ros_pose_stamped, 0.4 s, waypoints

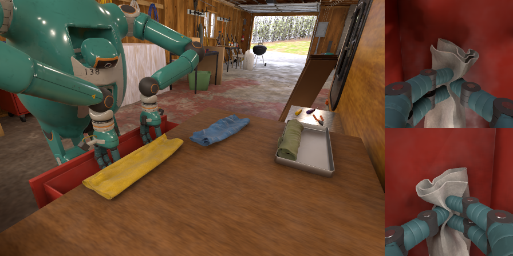R 291 -130 728, -1 0 -100, -100 -4 1, 0, tips 0 -8 144, 12 4 146, -12 4 145. L 286 76 727, 0 0 -100, 100 5 0, 0, tips 0 10 145, 12 -3 146, -12 -5 147. Base. Camera 810 -473 1138, -47 78 -41, 85 53 3
right_pose: {position: {x: 0.2907, y: -0.1303, z: 0.7284}, orientation: {x: 0.721, y: -0.693, z: -0.005, w: 0.005}}
right_gripper: {position: 0.0000}
right_thumb: {thumb_x: 0.0000, thumb_y: -0.0085, thumb_z: 0.1438}
right_index: {index_x: 0.0115, index_y: 0.0043, index_z: 0.1462}
right_middle: {middle_x: -0.0115, middle_y: 0.0045, middle_z: 0.1448}
left_pose: {position: {x: 0.2860, y: 0.0760, z: 0.7266}, orientation: {x: 0.691, y: 0.723, z: -0.002, w: 0.001}}
left_gripper: {position: 0.0000}
left_thumb: {thumb_x: 0.0000, thumb_y: 0.0098, thumb_z: 0.1452}
left_index: {index_x: 0.0115, index_y: -0.0031, index_z: 0.1456}
left_middle: {middle_x: -0.0115, middle_y: -0.0046, middle_z: 0.1467}
base: {forward: 0.0000, left: 0.0000, turn_left: 0.000}

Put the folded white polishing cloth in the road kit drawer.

right_pose: {position: {x: 0.2844, y: -0.1299, z: 0.7198}, orientation: {x: 0.720, y: -0.694, z: -0.004, w: 0.004}}
right_gripper: {position: 0.0003}
right_thumb: {thumb_x: 0.0000, thumb_y: 0.0148, thumb_z: 0.1297}
right_index: {index_x: 0.0115, index_y: -0.0167, index_z: 0.1342}
right_middle: {middle_x: -0.0115, middle_y: -0.0139, middle_z: 0.1352}
left_pose: {position: {x: 0.2796, y: 0.0758, z: 0.7184}, orientation: {x: 0.691, y: 0.723, z: -0.002, w: 0.001}}
left_thumb: {thumb_x: 0.0000, thumb_y: -0.0189, thumb_z: 0.1274}
left_index: {index_x: 0.0115, index_y: 0.0173, index_z: 0.1337}
left_middle: {middle_x: -0.0115, middle_y: 0.0186, middle_z: 0.1336}
